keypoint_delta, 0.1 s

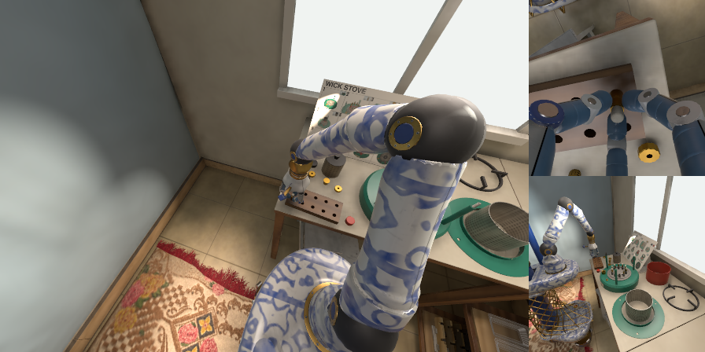R 112 669 383, 0 100 0, -39 0 92, 12, tips 0 -14 146, 12 7 147, -12 7 147. Base. Camera 1519, 0 81 58, 100 0 0

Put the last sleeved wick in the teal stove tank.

R499499501498501510507501489t500505500i495497500m505497500 B500500500
